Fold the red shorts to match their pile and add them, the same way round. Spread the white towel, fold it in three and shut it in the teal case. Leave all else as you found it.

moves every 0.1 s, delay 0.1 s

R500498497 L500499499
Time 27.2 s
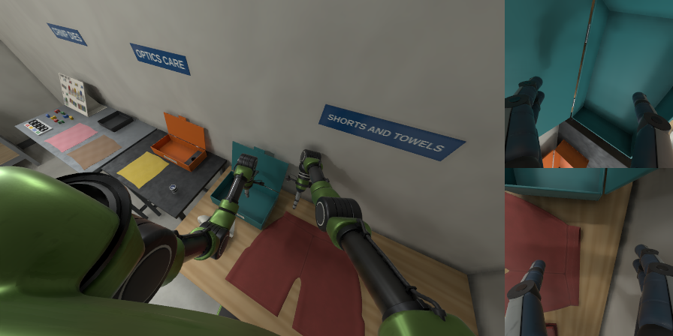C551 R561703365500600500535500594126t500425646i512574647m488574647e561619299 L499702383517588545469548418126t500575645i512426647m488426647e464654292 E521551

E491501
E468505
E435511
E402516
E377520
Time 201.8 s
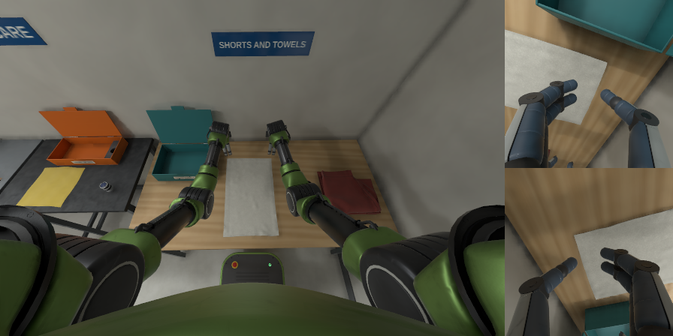C559 R529696403498600498484498401034t500474646i512525647m488525647e544637301 L464696401508600498477504597034t500526646i512475647m488475647e452639299 E500558

R497497508 L499497508502506505500
L500498504501503503500
hold
hold
hold
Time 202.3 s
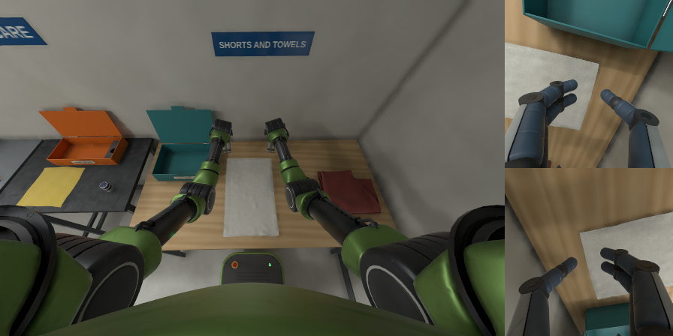C559 R528696407500600500488500401034t500474646i512525647m488525647e543634304 L464696406500600500484500599034t500526646i512475647m488475647e454637302 E500558

hold
hold
R501499499 L500499498
R501499498
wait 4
R500503499e500502503 L500503498e500503502
R500511499e500510503 L500511498e500511502
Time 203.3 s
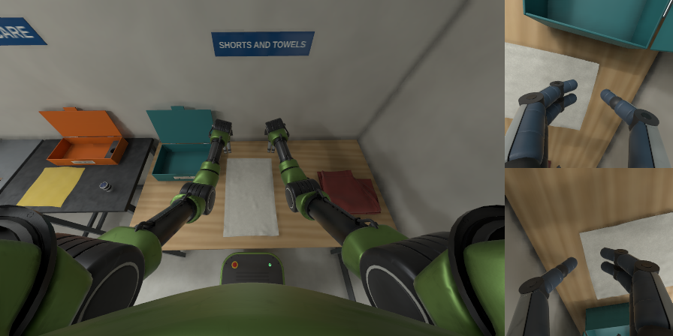C559 R528696407500600500488500401034t500474646i512525647m488525647e543635304 L464695405500600500484500599034t500526646i512475647m488475647e454637302 E500558

R500521499e500518503 L500521498e500519502
R500529499e499523503 L500529499e500523503
R501531499e500525503 L500532499e500525503
R501530499e500525503 L500531500e500525503
R500529498e500526502 L500529499e500526503
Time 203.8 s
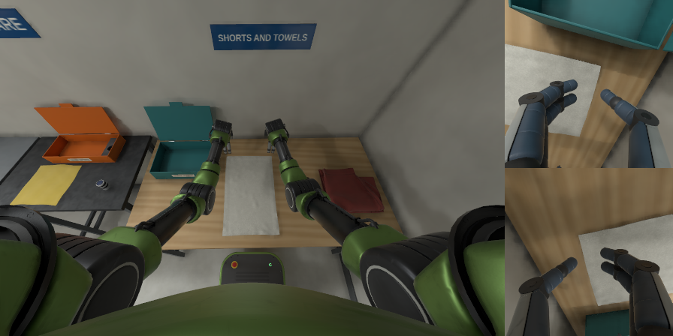C559 R528697407500600500488500401034t500474646i512525647m488525647e543634304 L464697405500600500484500599034t500526646i512475647m488475647e454637302 E500558

R500528498e499526502 L500527499e500526502
R500525498e499526502 L500524499e500526502
R500519499e500525502 L500519499e500525502
hold
hold
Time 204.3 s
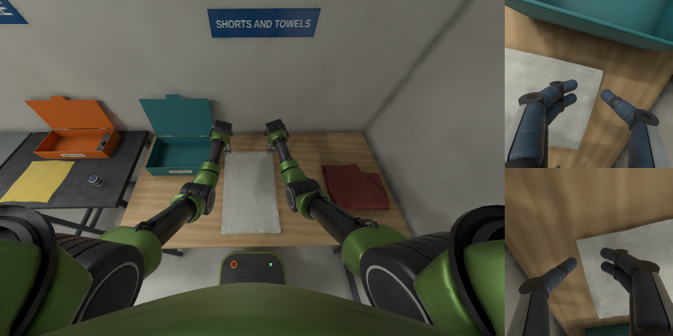C559 R528697407500600500488500401034t500474646i512525647m488525647e543636304 L464697405500600500484500599034t500526646i512475647m488475647e454638302 E500558

hold
hold
R500507498 L500507498
R499515497 L500515497
R499520497499500500500 L500521497499500500500
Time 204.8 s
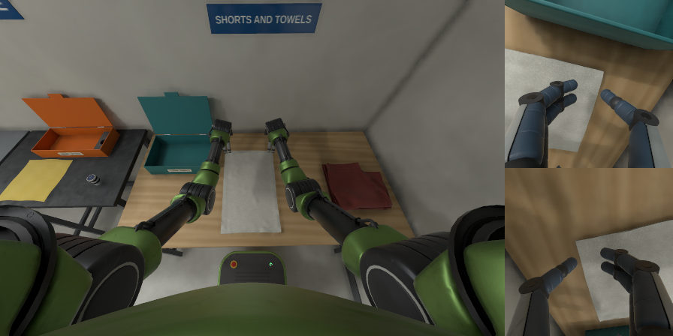C559 R528696407500600500488500401034t500474646i512525647m488525647e543635304 L464696405500600500484500599034t500526646i512475647m488475647e454637302 E500558

R498521496 L500522498
R499519496499500500500 L500520498
R499518496 L500518498499500499500
R499516496499500500500 L501516497
R499514497 L500514497
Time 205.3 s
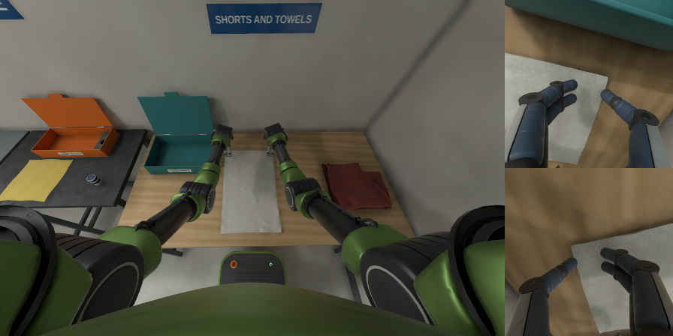C559 R527704406500600498488498401034t500474646i512525647m488525647e543634305 L464704405500600499484501599034t500526646i512475647m488475647e454636303 E500558

R499512498 L500512498
R500510498 L500510498
R500507498 L500507499
R500504499 L500504499
R500502499 L500502499
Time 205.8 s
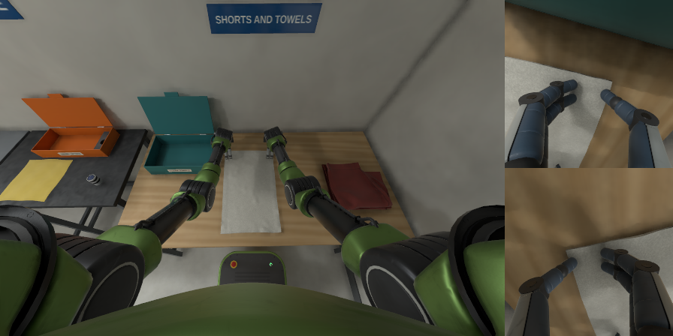C559 R527709405500600498488498401034t500474646i512525647m488525647e542633306 L464709405501600498484502599034t500526646i512475647m488475647e454635304 E500558

hold
Rt500499500
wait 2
R500500498t500503499i500498499m500497499 L500501497t500497499i500502499m500503499
R500500497t500509497i500493498m500492498 Lt500491497i500507498m500507498
R500500496t500519493i500486496m500485495 L501501496t500482494i500514496m500514496
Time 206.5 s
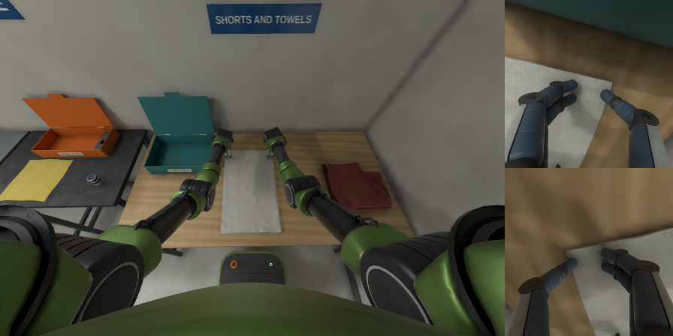C559 R527710406500600498488498401033t500475645i512525646m488525647e542632307 L464710405501600498484502599033t500525645i512475646m488475647e454635305 E500558

R500500495t500526488i500479493m500479492 L501500495t500475489i500520493m500520493
R500499495t500523489i500480493m500480493 Lt500477489i500520493m500520493
R500499495t500514494 L500499495t500485493i500514495m500515495
R500499495t500510497i500490497m500490498 L500499495t500490497i500510498m500511497
R499499496m500490497 Lt500489496i500510497m500511497
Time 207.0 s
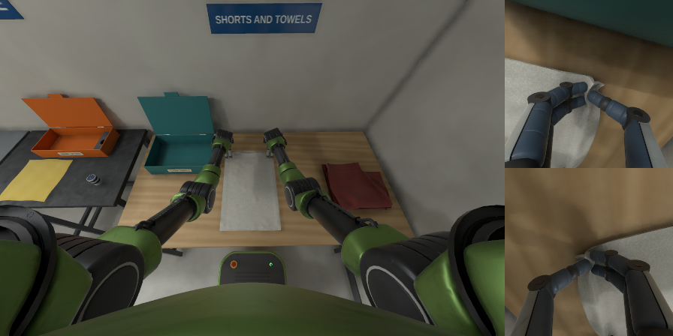C559 R527710404500600498488498401000t500494638i512510642m488509642e542634305 L464710404501600498484502599000t500507639i512490642m488489642e454636303 E500558

R499499496i500490497 L501499496
R500499496t500512495i500488496m500487496 L501499496t500486494i500513495m500514495
R500499496m500487495 L501499496
R500499496t500515493i500486494m500486494 L501499496t500484492i500515494m500515493
R500499495t500518491i500484493m500484493 L501499495t500482490i500516493m500517492
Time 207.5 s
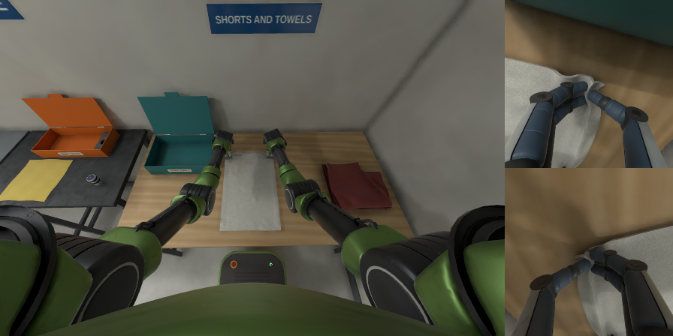C559 R527710403500600498488498401000t500494640i512509644m488509644e542635303 L464710402501600498484502599000t500507641i512490644m488490644e454637301 E500558

Rt500518490i500483492m500483492 Lt500481490i500517493m500518492
R500499496 L500499496i500517492
Rt500517490m500483492
Rt500516491i500484493m500484493 Lt500481489
Rt500517490m500483492 Li500518492
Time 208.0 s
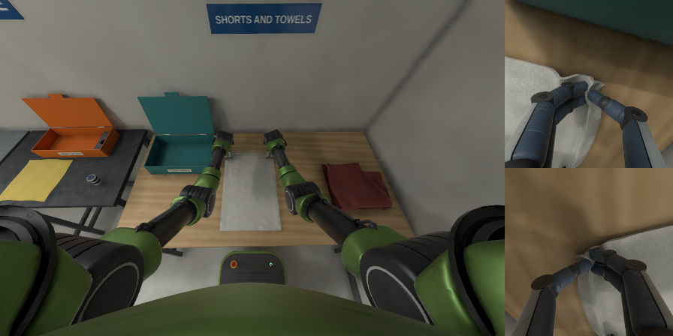C559 R527710402500600498488498401000t500495641i512509644m488509644e543636302 L464710401501600498484502599000t500507641i512491644m488490645e454638300 E500558

Rt500518490i500483492m500482492 Lt500480489m500519491
hold
Rt500519489
Ri500483491m500482491 Li500518491
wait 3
R500496498501500500500 L500496498501500500500
R500492496503500500500 L500492496503500500500
R500488494504499500500 L500488494504501501500
R500484491505499500500 L500484491505501501500
R500481488506500500500 L500481489506501500500
R500479486507500500500 L500479486507500500500
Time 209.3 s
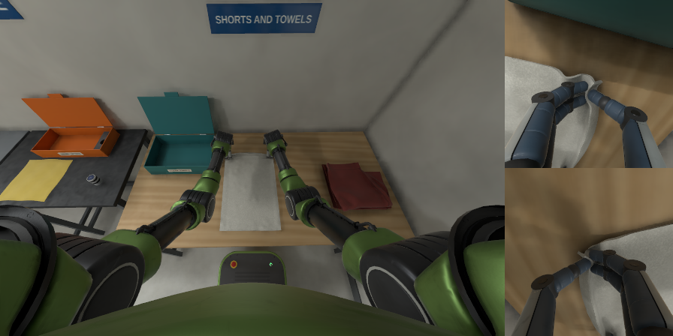C559 R527707400500600501489501401000t500494641i512509644m488508645e543639298 L464707400500600502485498599000t500507641i512491645m488490645e453641296 E500558

R501478483508500500500 L500478483508500500500
R501477479509499500500 L501477479509500501500
R501477475510499500500i500483492 L501477475510500501500
R501478472510500500500 L501478472510501500500
R501480470510500500500 L500480469510501500500
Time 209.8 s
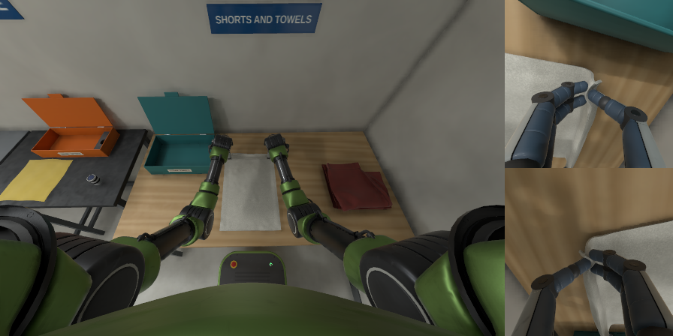C559 R527698394500599513489513401000t500494641i512509644m488508645e545648285 L464699393500599513485487598000t500507642i512491645m488490645e452649283 E500558

R501482468510500500500 L500482468510501500500
R501486466510499500500 L500486466510500501500
R501489465510499500500 L501489465510500501500
R501493464510499500500 L501493464510500501500
R501495464510500500500 L501495463510501500500
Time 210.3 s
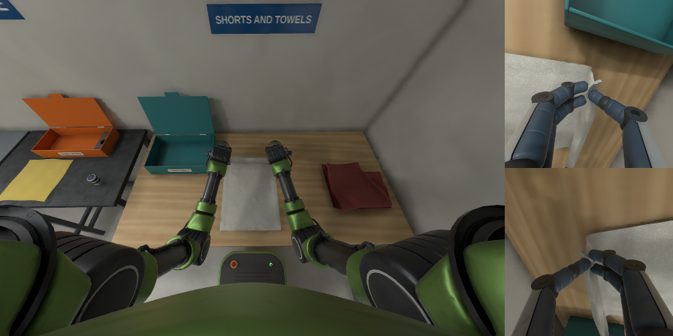C559 R527692382499596527490527404000t500494641i512508644m488508644e549655267 L464692381499596527486473595000t500507642i512491645m488490645e450655266 E500558

R501499463510500500500 L500499463510501500500
R501502464510500500500 L500502463510501500500
R501506464510499500500 L501506465510501500500
R501510466510499500500 L501510466510501500500
R502514467510499500500 L501514468510500501500t500479488
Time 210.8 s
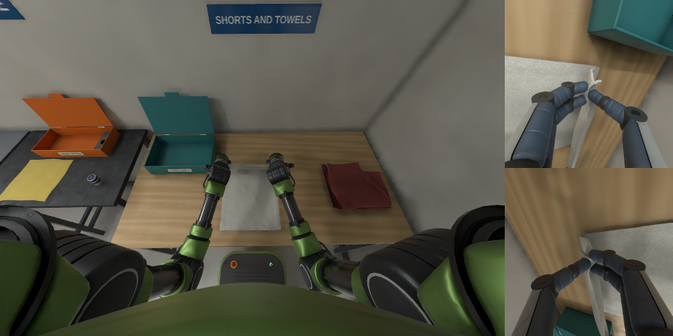C558 R527691370499592539490539408000t500494641i512508644m488508644e554658249 L465691369499592539487461591000t500507642i512491644m488491645e445658246 E500558

R501516469510499500500 L501516469510500501500
R501518472510500500500 L501518471510500501500
R501520475510500500500i500483492 L500520474510501500500
R500520478507499500500 L500520478
R500520482 L500520482504501500500
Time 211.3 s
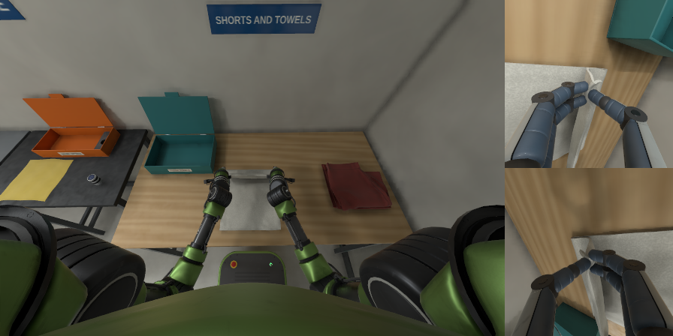C558 R528697358499586551491551415000t500494641i512508644m488508644e560657233 L465697357498586552487449585000t500507642i512491644m488491645e440657230 E500558

R500518486502499500500 L501518486
R500516489 L501516489
R500514492 L500514491
R500512493 L500511493
L500507496
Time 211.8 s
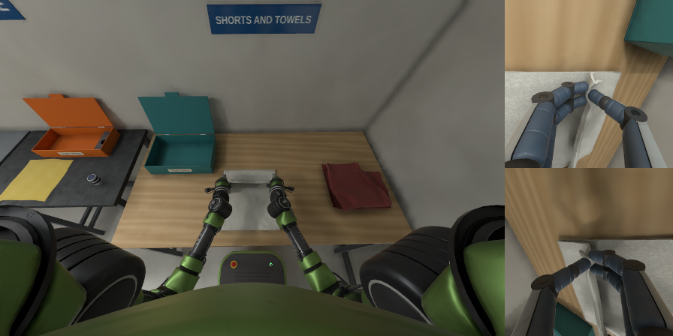C558 R528705352499583556492555417000t500494641i512508644m488508644e563656228 L465705351499583556488445582000t500508642i512491644m488491645e438656225 E500558

hold
L500501499
hold
hold
R501500497 L500500496
R501501495t500518490i500485493m500484492 L500500493t500481490i500516493m500517493
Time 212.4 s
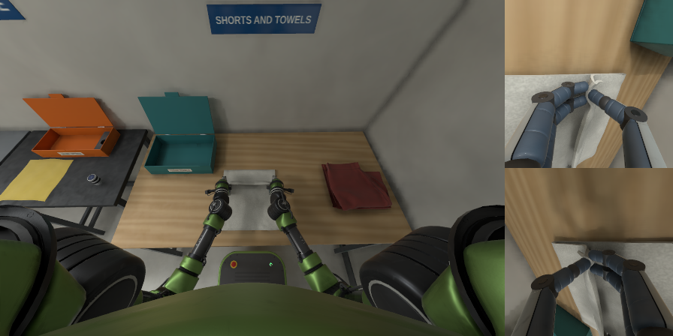C558 R528707351499583556492555417000t500494641i512508644m488508644e563656228 L465707350499583556488445582000t500508642i512491644m488491645e437655225 E500558

R500500493499500500500t500513494i500489495m500488495 L500500491t500485492i500513494m500514494
R500500493498500500500t500511495i500491496m500490496 L500500492498500500500t500486493i500512495m500512495
R500499494495501500500t500506498i500494498m500494498 L500499493495500500500t500491496i500508497m500508497
R501498495491501499500t500496501i500503500m500502500 L500498494491500500500t500502501i500498500m500499500
R500497495487500499500t500488504i500509502m500509502 L500498495487500500500t500510503i500492502m500492501
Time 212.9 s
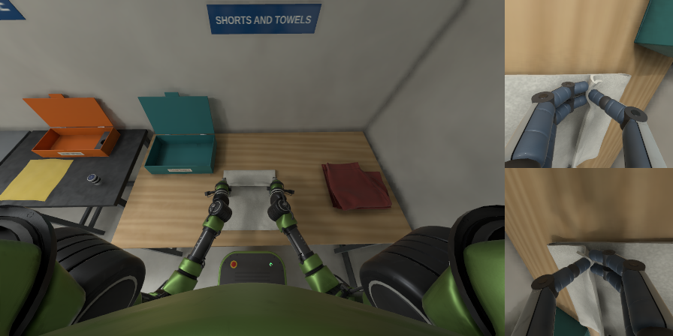C558 R528707349499585553491553415000t500493642i512508645m488509645e564656227 L465707347499585553488447584000t500508642i512491645m488490645e437655224 E500558

R500498494484500500500 L500498494484500499500t500511503i500491502m500492501
R500498492482500500500t500487503i500511502m500511502 L501499492482500499500t500514503i500489502m500489502
R500499490482500500500t500494501i500505501m500505501 L501498490482500499500t500507501i500494501m500494501
R500499487481499500500t500493500i500507500m500507500 L501499487481501500500t500506500i500494500m500494500
R499498485481499500500t500497500i500503500m500503500 L501498485481501500500
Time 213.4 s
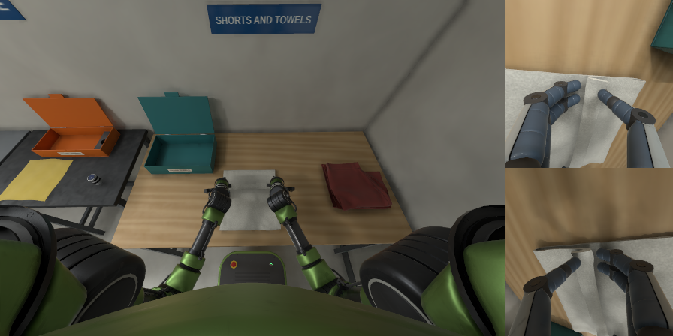C558 R528707345500594533491533406024t500479646i512520647m488520647e561657231 L465707344499594533487467594025t500522646i512480647m488480647e439656227 E500558

R499499481481499499500t500496500i500505500m500505500 L501498481481501500500t500504500i500496500m500496500
R500498477482500499500 L501499477481500499500
R500498473483500500500 L501498473483500499500
R501497469485500500500 L501497469486500500500
R501495465489500500500 L501495465489500500500
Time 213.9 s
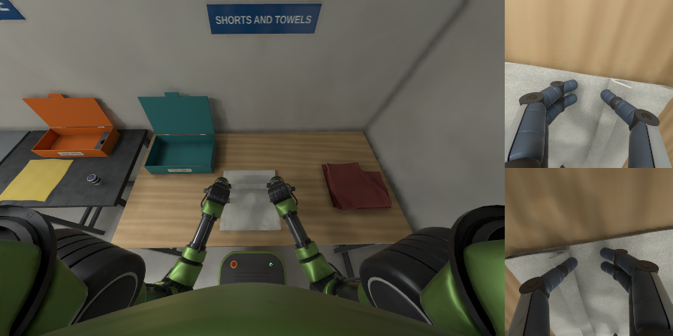C558 R528707336500600508492508401033t500474646i512525647m488525647e559657234 L465707335500600508488492599033t500526645i512476647m488476647e441657231 E500558

R502493461493500500500 L501493461493500500500
R502492458 L501492458
R501491456 L501491456
R501492456 L501492456
R501493456 L501493457
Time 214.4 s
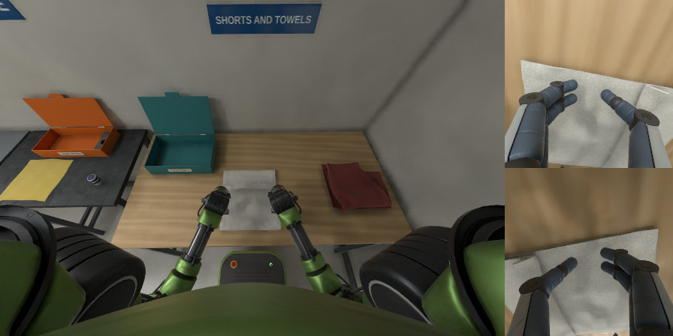C558 R529704320500600501492501400034t500474646i512525647m488525647e564656226 L466704319500600501488499599034t500526645i512475647m488476647e436655223 E500558

R502494459 L500494459
R502495463 L500496463
R502497469 L500497469
R501499475 L500499475
R501500484 L500500484
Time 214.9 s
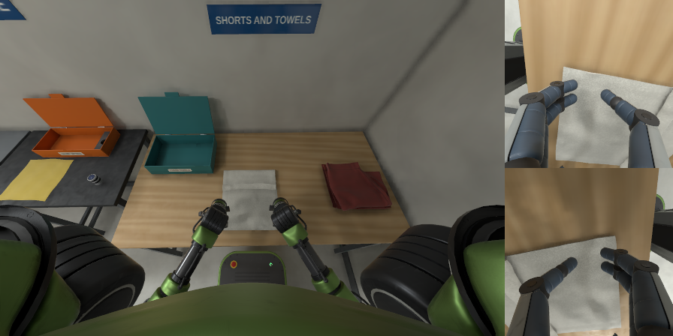C558 R529702306500600501492501400034t500474646i512525647m488525647e573651216 L466702304500600501488499599034t500526645i512475647m488476647e427650212 E500558

R500500492 L500500491
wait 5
L500500500
R500500500
L500500501
hold
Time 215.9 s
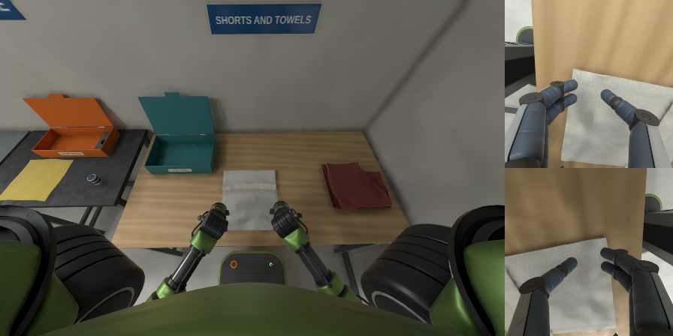C558 R529702303500600500492500400034t500474646i512525647m488525647e576650214 L466702301500600500488500599034t500526645i512475647m488476647e424648209 E500558

hold
hold
R496498506t500497500i500502500m500502500 L502498506t500502500i500497500m500497500
R492496514i500503500m500503500 L504496513t500504500i500496500m500496500
R489494526t500495500i500505500m500505500 L507494526t500505500i500495500m500495500
R488493536t500497500i500503500m500503500 L509493537
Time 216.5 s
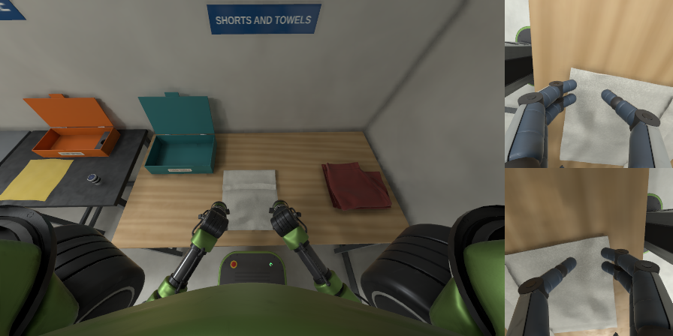C558 R529702304500600500492500400036t500473646i512526647m488526647e575651216 L466702302500600500488500599036t500527646i512474647m488474647e425649211 E500558

R487494547t500495500i500505500m500505500 L511493548t500505500i500495500m500495500
R487494555t500497500i500503500m500503500 L511494555
R486496560t500494500i500506500m500506500 L512496560t500505500i500495500m500495500
R486497562t500497500i500503500m500503500 L512497562
R487499561t500494500i500506500m500506500 L511499562t500505500i500495500m500495500
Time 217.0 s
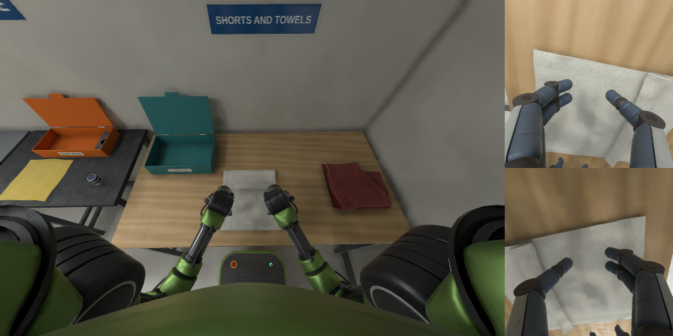C558 R523700323500600500492500400049t500466646i512532647m488532647e563656231 L470700321500600500488500599050t500534646i512467647m488467647e436656226 E500558

R489502558 L508501559i500496500m500496500
R492505550 L506505551
R495508542 L504508542
R497512531 L502512531
R498515522 L501515521
